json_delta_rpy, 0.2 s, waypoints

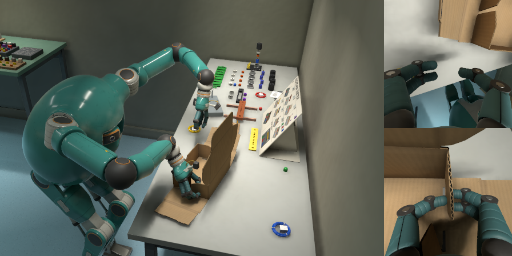R 559 -98 7, 62 -14 -77, -10 -99 11, 0, tips 0 -9 129, 12 7 131, -12 7 125. L 444 243 83, 1 -31 -95, -3 -95 31, 36, tips 0 27 129, 12 -26 131, -12 -26 131. Base. Camera 844 -1061 943, -27 80 -53, 94 34 3

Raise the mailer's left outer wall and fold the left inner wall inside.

{"right": {"position": {"x": -1.1, "y": -3.1, "z": -15.0}, "rotation": {"roll": -0.8, "pitch": -0.2, "yaw": -0.3}, "thumb": {"thumb_x": 0.0, "thumb_y": 12.6, "thumb_z": -8.0}, "index": {"index_x": 0.0, "index_y": -11.1, "index_z": -7.2}, "middle": {"middle_x": 0.0, "middle_y": -8.9, "middle_z": -1.1}}, "left": {"position": {"x": 8.5, "y": 45.6, "z": -7.6}, "rotation": {"roll": -1.4, "pitch": 0.8, "yaw": -3.5}, "thumb": {"thumb_x": 0.0, "thumb_y": 0.6, "thumb_z": 0.2}, "index": {"index_x": 0.0, "index_y": -0.2, "index_z": 0.3}, "middle": {"middle_x": 0.0, "middle_y": -0.5, "middle_z": 0.2}}, "base": {"forward": -0.1, "left": 0.1, "turn_left": 0.0}}
